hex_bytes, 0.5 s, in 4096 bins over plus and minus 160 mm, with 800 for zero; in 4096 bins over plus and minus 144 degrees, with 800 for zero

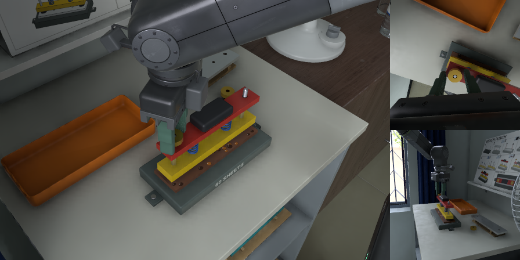R -18 448 410, 0 100 0, 33 0 94, 38. Camera 576, 2 73 69, 100 -3 0

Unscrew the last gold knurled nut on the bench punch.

7FF7FF7FB802804AEEA7E
